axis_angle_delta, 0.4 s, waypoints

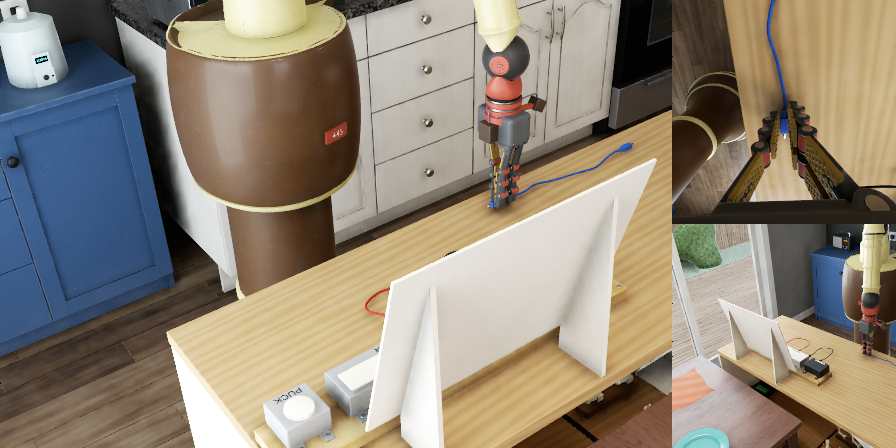R 504 134 29, 0 0 -100, 97 -25 0, 11. Base. Camera 1255 -1073 881, -60 60 -54, 74 67 -8

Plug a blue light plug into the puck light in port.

position: -1.0 -7.3 4.2; rotation: 0.06 -0.01 1.00 7.9; gripper: 0.0
base: 0.0 -0.1 0.0
